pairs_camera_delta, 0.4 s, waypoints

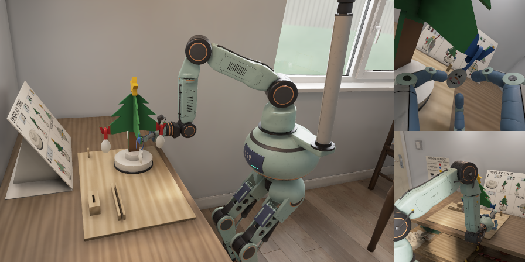R -276 8 1202, -91 9 -40, -40 -42 81, 49, tips 0 -33 133, 28 16 134, -28 16 133. Base. Camera 1372, 9 -92 -39

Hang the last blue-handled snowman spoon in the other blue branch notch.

position x=+47 y=-30 z=+30 rotation rx=-0.2 ry=-0.1 rz=+0.0 grip=+1 thumb thumb_x=+0 thumb_y=+0 thumb_z=+0 index index_x=+0 index_y=+0 index_z=+0 middle middle_x=+0 middle_y=+0 middle_z=+0
